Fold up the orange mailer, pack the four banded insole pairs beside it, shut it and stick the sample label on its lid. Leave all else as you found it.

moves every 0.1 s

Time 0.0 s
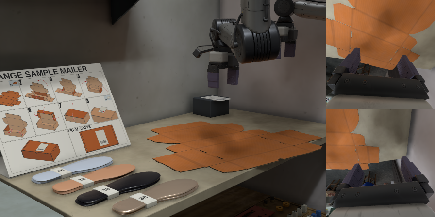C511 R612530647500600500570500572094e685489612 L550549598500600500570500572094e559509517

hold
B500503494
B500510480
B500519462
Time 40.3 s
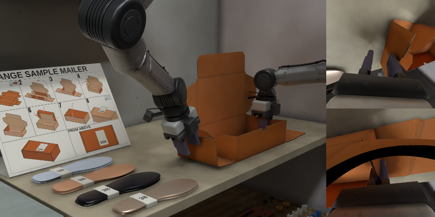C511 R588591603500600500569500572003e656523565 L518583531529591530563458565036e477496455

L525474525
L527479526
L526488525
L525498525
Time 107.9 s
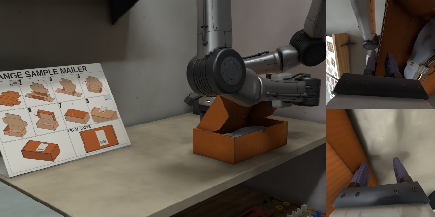C511 R542585596500600500432500573060e621518602 L572546566450513585509599490024e530524480

L511484478
L515473472497497495500
L511461475495494491540
L496457490491490484540e517493482
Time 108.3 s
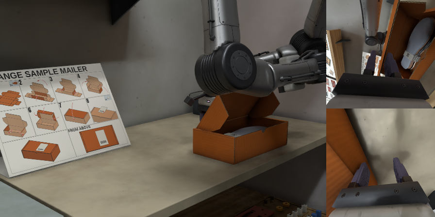C511 R542585596499600500432500573060e621518602 L577535557448526582521596482024e535522470

L478462506488488480540
L467474517486486477540
L466486518486485476540
L474494513486485477540
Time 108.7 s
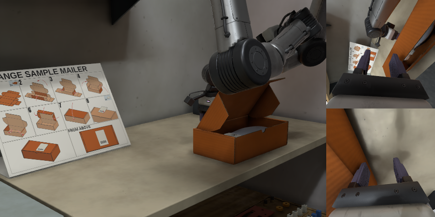C511 R542585596500600500432500573060e621518602 L566524561448557564553580473054e542520469

L483497508486486478540e526499510
L492499503491491485500
hold
hold
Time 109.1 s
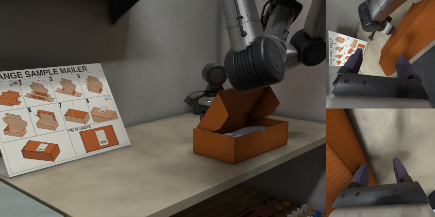C511 R542585596500600500432500573060e621518602 L561523563455574549573563472088e549520472

L500500500500500500500
hold
L500500500
hold
hold
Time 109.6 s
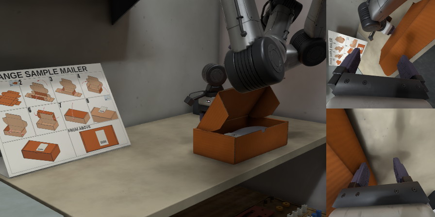C511 R542585596500600500432500573060e621518602 L561523563455575549573563472094e549520472

L501510499499499500500
L502519497498499499500
L502521496498499498500
L502518496498499498500
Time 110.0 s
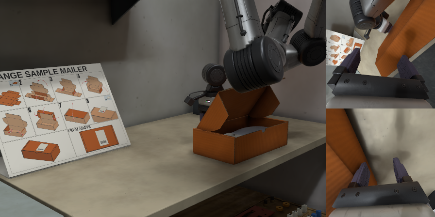C511 R542585596500600500432500573060e621518602 L562530562456576547574561472094e548519470

R500500498500499500500 L503524496495499495500
R500500496500498500500 L505534495491499491500
L505542495488500489500
R500500497 L503544497487500488500
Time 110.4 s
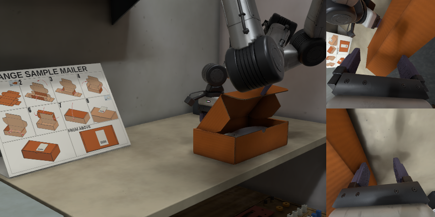C511 R542585595499600500431499572060e621518602 L563544560466587536581547465094e549519469

L500543500487500488500e496504509
L497540502487500489500
L495534504490501491500
L494529506493500494500
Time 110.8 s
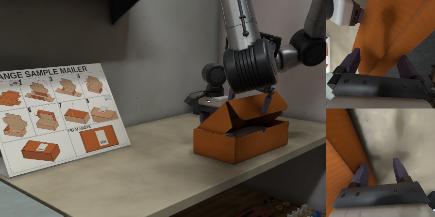C511 R542585595499600500431499572060e621518602 L563558560479595523587529459094e547520472

L491525508495500497500
L491522509496500498500
L494519506
L497517502
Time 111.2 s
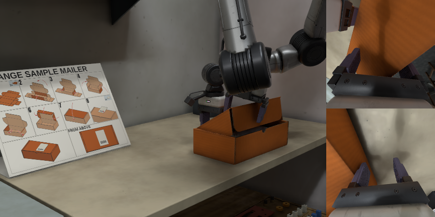C511 R542585595500600500431500572060e621518602 L561568563484597517588522458094e545522476

L501516498
L502513497500500500500
L503507495496500497500
L505502494491500492500
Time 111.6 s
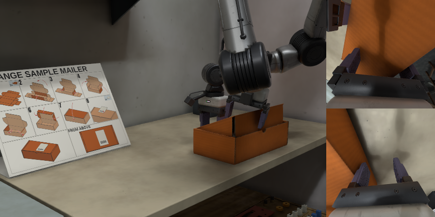C511 R542585595500600500431500572060e621518602 L562571562486598514588519457094e545522476

L508500490488499488500
L511502488487499486500
R500500500 L510507489487499487500
L508513492489500489500
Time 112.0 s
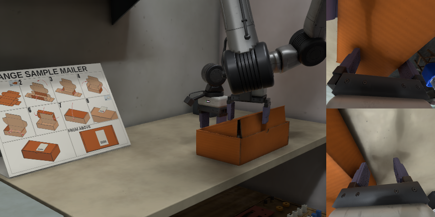C511 R541585595499600500431499572060e621518602 L564570559499600498590500456094e548522479

L507519492492500492500
L507524492
L507527492497500493500
L507528492
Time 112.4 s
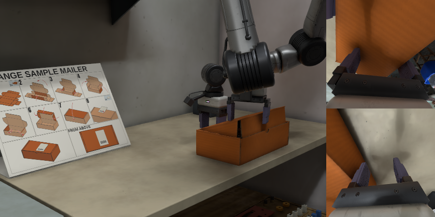C511 R541585595499600500431499572060e621517602 L564571559498600496590500457094e549522481

L502500498500500500500
R502500499
hold
L499501501
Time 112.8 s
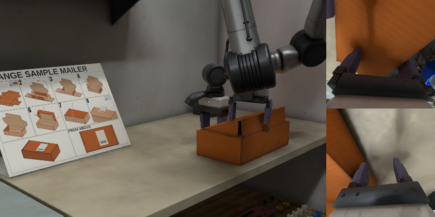C511 R542585595499600500431500572060e621518602 L564571559495600496590502457094e549523481

hold
L501499500
L502500500500499496500
L503502499502497493500
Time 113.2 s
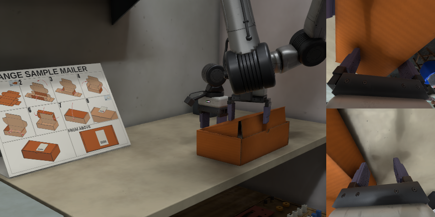C511 R542585595499600500431500572060e621518602 L564570559498600496591500458094e549523481

L504505498500496491500
L505508497497497492500
L504508497494499493500
L503508497494500493500
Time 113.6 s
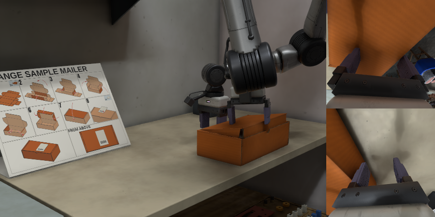C511 R542585595499600500431500572060e621518602 L565572559508599492591489461094e549522481

L503510497495500493500
L502509497
L502508498
L502507498
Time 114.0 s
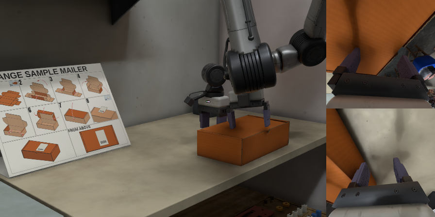C511 R542585595499600500431500572060e621518602 L565575558513599490591485461094e549523482

L502507498
hold
hold
R499488507500500500470 L497494498
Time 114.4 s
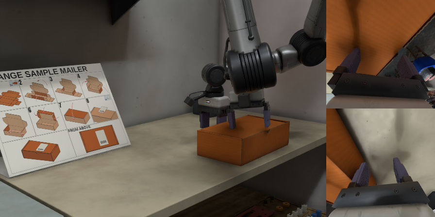C511 R542585595500600500431500572060e621518602 L565575558512599491591485461094e549522482

R500475515 L489483498498501498460
R511471526 L469481501500505500460
R526476533501501501500 L451487504503511502460
R539484538508508506500 L449494504505515504500
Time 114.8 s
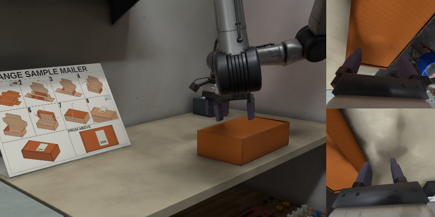C511 R548574606498600502432497573042e627515609 L551569558510599492587487452083e542524481

R545488539516515512500 L458497503506516505460
R549492538522518515500 L472500501506517505460
R547492539524517514500 L482500501506516504460
R538493546524514513500 L491500501504510503460
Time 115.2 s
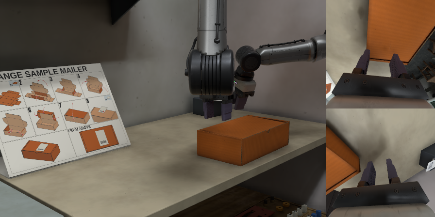C511 R566570623482593533455462581030e652511610 L540568559503600499574497433047e527524479

R529494554524510513500 L496500500502504501460
R517497560525506512500 L500500500500501500460
R508499563525502511500 L500500500500500500466
R502500563525498511500
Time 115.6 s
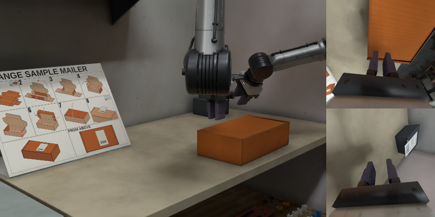C511 R572569647471572563469430565030e661508609 L540568559502600499573498432011e526524479

R501499563525494512500
R501499559524491512500e497499502
R500498555522489512500
R499498546519488512500e491503501
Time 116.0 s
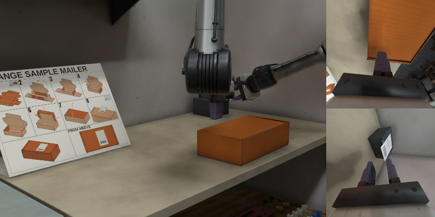C511 R572568672451541577478409535030e660507610 L540568559502600499573498432000e526524479

R500500533515488510500e490501505
R500501527513489509500e487495514
R500500525511490508500
R499500524
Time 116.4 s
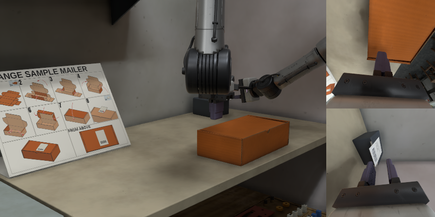C511 R572568682437523575485403517030e655506614 L540568559502600499573498432000e526523479

R500501517
R500501509
hold
hold
hold
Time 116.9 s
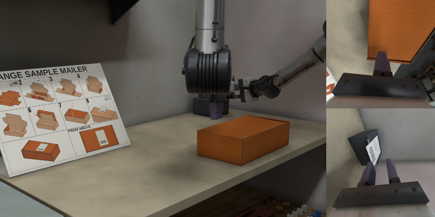C511 R572568686436521574486402516030e652505617 L540568559502600499573498432000e526524479

R496513504
R492525510
R485524516
R483515519
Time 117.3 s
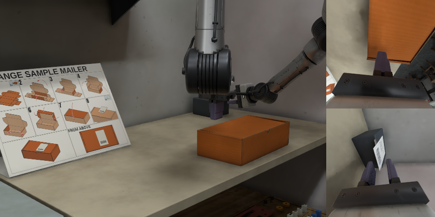C511 R568575690436521574486402516030e641507618 L540568559502600499573498432000e526524479

R486507517
R491502511
R496501505
hold
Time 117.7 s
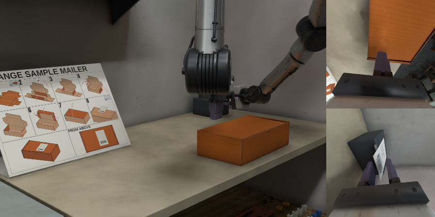C511 R564577695436521574486402516030e630506620 L540568559502600499573498432000e526523479

hold
R500500500500500500470
hold
hold
hold
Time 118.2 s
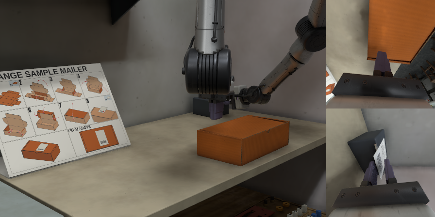C511 R564577695436521574486402516021e630506620 L540568559502600499573498432000e526524479

hold
hold
hold
hold
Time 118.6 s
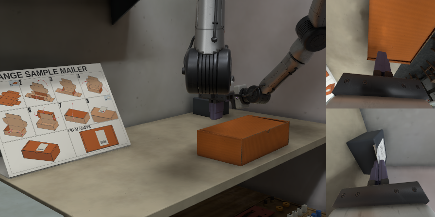C511 R564577695436520574487402515000e630506620 L540568559502600499573498432000e526523479

hold
R501496499
R502488498
R507477492
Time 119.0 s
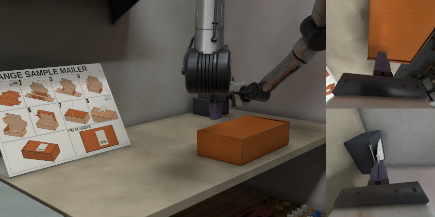C511 R564573694436521574486402516000e634506621 L540568559502600499573498432000e526524479

R512470485
R516464477
R515465470
R512477459
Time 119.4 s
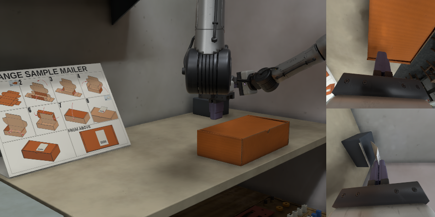C511 R570560684436521574486402516000e656505616 L540568559502600499573498432000e526524479

R507491451500499501500
R504499447500498501500
R504500447
R504500447501498500500
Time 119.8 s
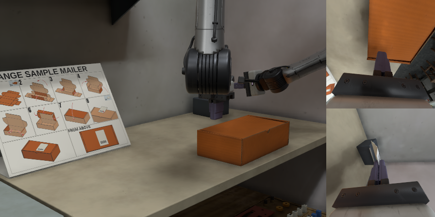C511 R573559666435521573486402516000e668506607 L540568559502600499573498432000e526524479

R504501446
R504501447500498500500
R504501447
R504500447500498501500
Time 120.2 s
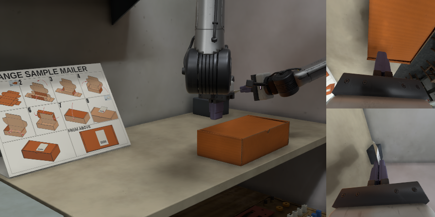C511 R575559641433521571485402515000e675507598 L540568559502600499573498432000e526524479

R504500447500498501500e511501481
R504500447500498500500e510501481
R504501448500498500500e509502479
R504501446e507503477
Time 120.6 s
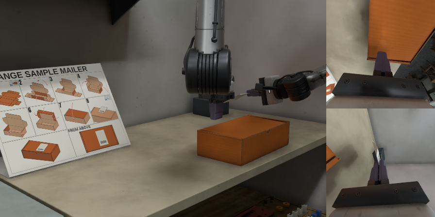C511 R578559619431521569485402515000e679507589 L540568559502600499573498432000e526524479

R504501447500498500500
R504500447
R504500448500498500500
R504500447
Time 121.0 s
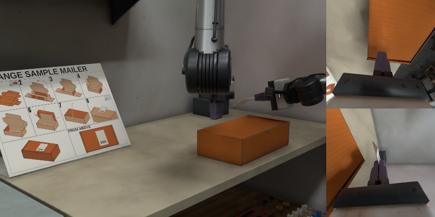C511 R580559597430522568484402515000e682508579 L540568559502600499573498432000e526523479

R503501447501498500500
R498502448
R492504450500498501500
R484511457 L500500500
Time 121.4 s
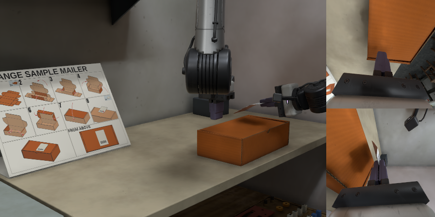C511 R579560576428521566485402514000e681511568 L540568559502600499573498432000e526523479

R480520465
R486528478
R496531489
R503525497
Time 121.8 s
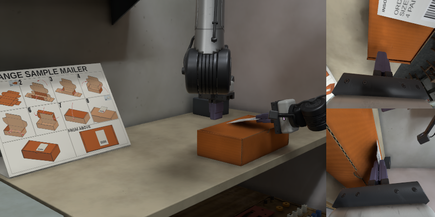C511 R574571568428520566485402514000e672516561 L540568559502600499573498432000e526523479

R503515498
R502507499
hold
hold
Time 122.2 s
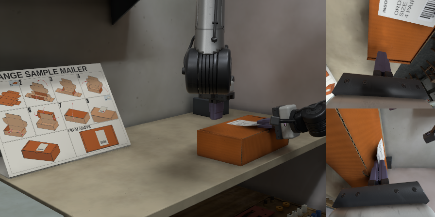C511 R575574567428521566485402514000e670517561 L540568559502600499573498432000e526523479

hold
hold
L509501510
L519502520
L529503531
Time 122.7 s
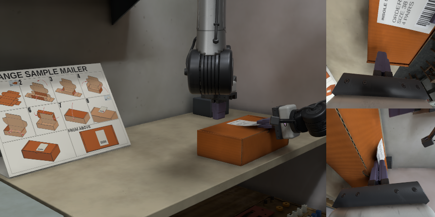C511 R575574567428521566485402514000e671517561 L544569563502600499573498432000e528524483

L534504536
L536505538
L533506535
L522512524
